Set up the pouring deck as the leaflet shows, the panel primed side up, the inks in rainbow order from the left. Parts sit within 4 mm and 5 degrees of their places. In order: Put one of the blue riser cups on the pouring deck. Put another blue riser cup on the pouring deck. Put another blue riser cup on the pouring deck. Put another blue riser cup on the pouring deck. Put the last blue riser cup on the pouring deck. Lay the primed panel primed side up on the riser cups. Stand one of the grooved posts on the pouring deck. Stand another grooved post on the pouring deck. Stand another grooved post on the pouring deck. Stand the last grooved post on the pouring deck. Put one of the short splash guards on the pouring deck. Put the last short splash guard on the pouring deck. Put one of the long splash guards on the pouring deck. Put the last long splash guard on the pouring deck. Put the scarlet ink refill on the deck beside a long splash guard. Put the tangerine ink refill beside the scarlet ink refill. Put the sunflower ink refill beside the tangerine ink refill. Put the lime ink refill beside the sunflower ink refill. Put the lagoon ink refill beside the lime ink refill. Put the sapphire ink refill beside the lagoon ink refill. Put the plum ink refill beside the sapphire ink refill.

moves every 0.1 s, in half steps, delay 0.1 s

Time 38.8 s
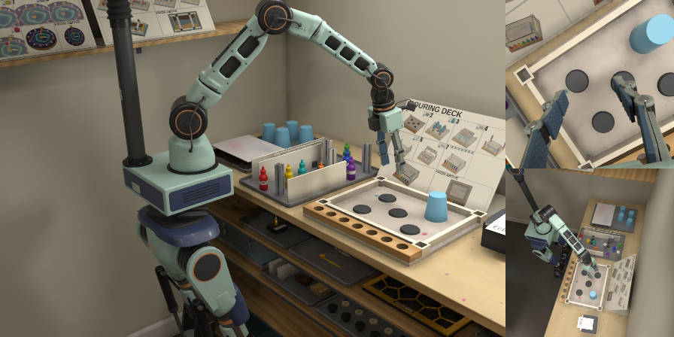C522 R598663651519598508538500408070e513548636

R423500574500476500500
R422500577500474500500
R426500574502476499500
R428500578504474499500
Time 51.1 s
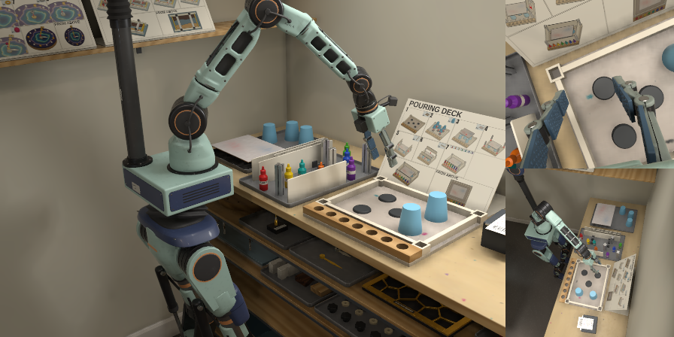C522 R596663663533592519550500413071e506543635

R474500611503490498500
R473500609503490498500
R472498610503490498500
R472498607503492498500
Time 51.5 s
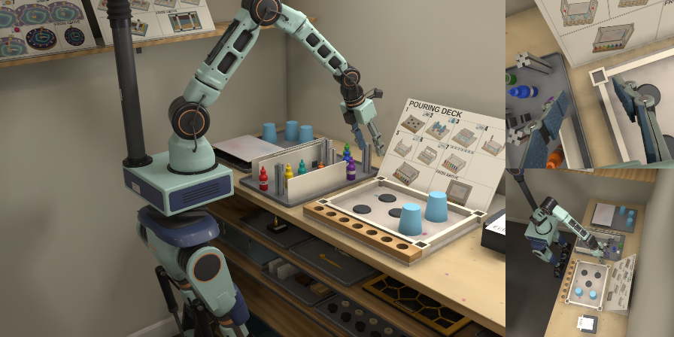C522 R591663690533591523557500418071e505544646

R468500605503490498500
R465502605502490496500
R464500606502490496500
R462498607503490498500
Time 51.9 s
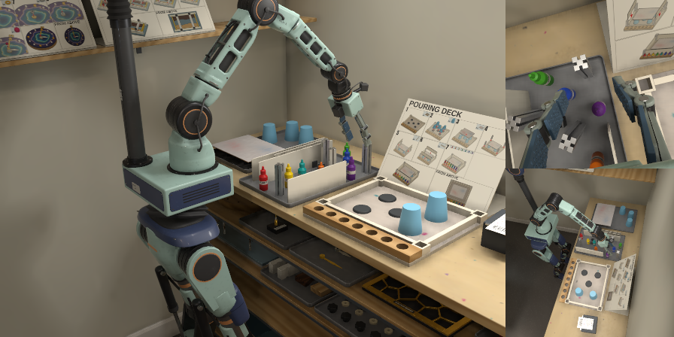C522 R584663713533590527563500422071e502545657

R464500606503492498500
R460500604503492498500
R458500602503490498500
R457500604503490498500
